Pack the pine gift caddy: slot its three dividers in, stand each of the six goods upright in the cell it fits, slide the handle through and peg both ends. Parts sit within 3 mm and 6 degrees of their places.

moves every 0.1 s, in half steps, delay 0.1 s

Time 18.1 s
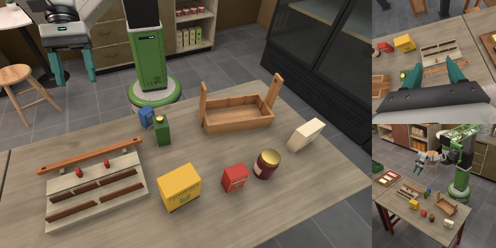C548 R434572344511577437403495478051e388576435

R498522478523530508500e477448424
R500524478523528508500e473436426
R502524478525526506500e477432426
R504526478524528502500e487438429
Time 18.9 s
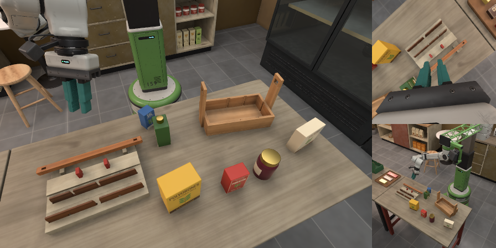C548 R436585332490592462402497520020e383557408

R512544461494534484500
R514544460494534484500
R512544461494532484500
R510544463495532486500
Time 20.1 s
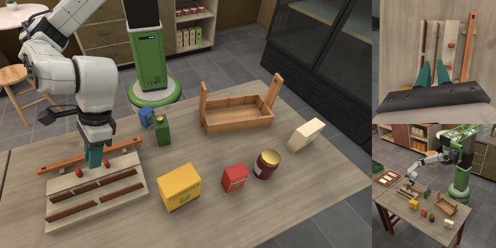C548 R438612313470592474444505582020e398562388

R491548487508532503500e522478460
R489554487508528499500e521490470
R487548489504520498500
R489536493502510498500
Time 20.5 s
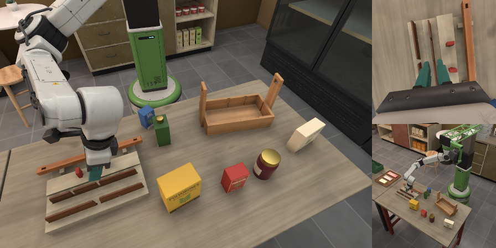C548 R436622311465593485462500592020e402561382

R494518497
hold
hold
hold
hold
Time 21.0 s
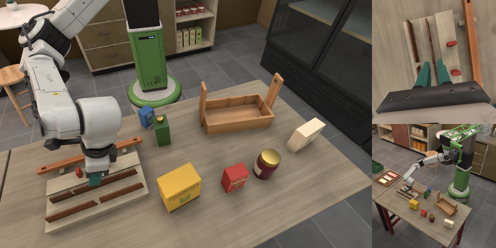C548 R435625310465593486463500593020e403562382

R498508498
R495516494
R491526493
R489532495500498500480
R490530497
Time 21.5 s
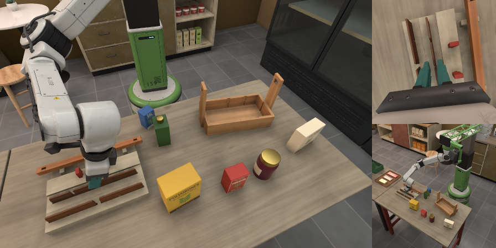C548 R434629309465593486463500593020e404564382

R492522497
R496510498
R498504500
hold
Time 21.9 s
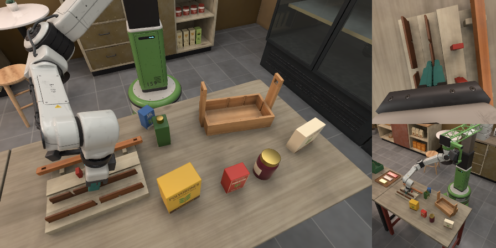C548 R432633309465593486462500593005e404565383

hold
hold
R500484500
R500468500
R502448500
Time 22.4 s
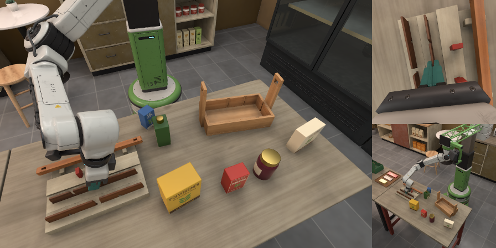C548 R432631309465593486462500593004e403563383

R506436501500496500500
R513418505500486500500
R525406510500476500500
R536412515500468500500
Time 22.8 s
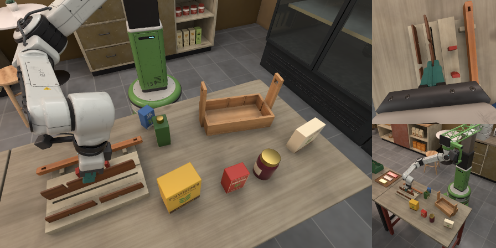C548 R434616309467593483456500590004e399556382

R544430518500464502500
R548448519500462500500
R552458521502460500500
R554466521502460500500
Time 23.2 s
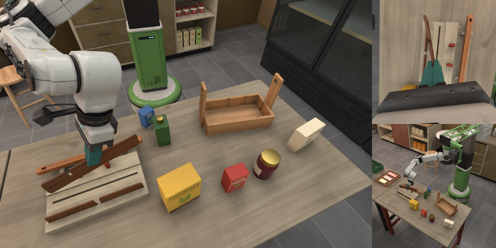C548 R444602313472593475434500575004e397549381

R558472522500460500500
R561478524500462500500
R563484526500462500500
R565488526500460500500
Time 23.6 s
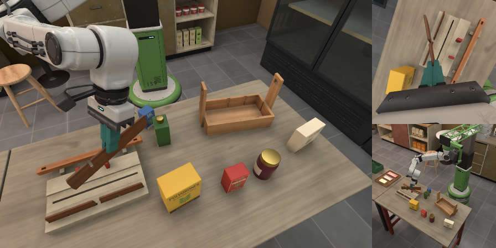C548 R456597318480593468415500553004e398546379

R563492528500460500500
R563494528500462498500
R565498528502462498500
R565500528502460500500
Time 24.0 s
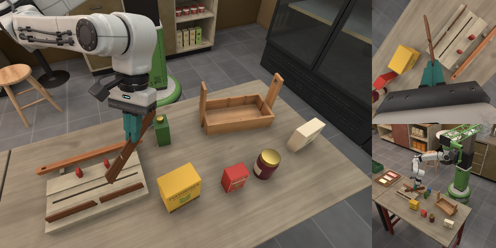C548 R470595323490593463404500526004e400545376

R565502528500460500500
R565504528500462500500
R563506528500462500500
R565506528500460500500e523510484
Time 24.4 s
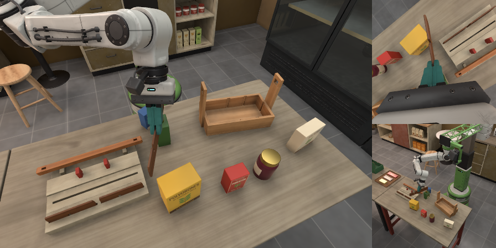C548 R484596329500593463400499498004e404545372

R563506530500460500500
R565508530500462498500
R563508530500462498500
R563510530500460500500
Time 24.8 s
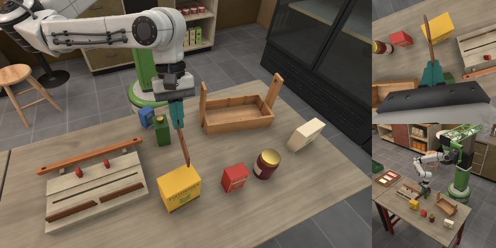C548 R497598335511593464405500469004e410547368

R563510530500460500500
R563508530500460500500
R563508530500460500500
R563510530500462500500
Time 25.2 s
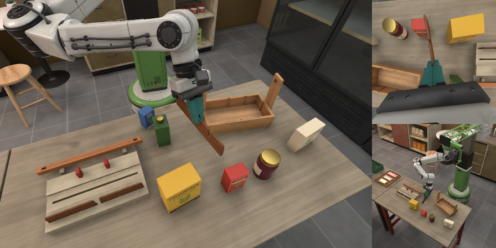C548 R511600342521593469418499443004e417547364

R563510532502462500500
R563508532502462500500
R563508532500460500500
R561508532500460498500
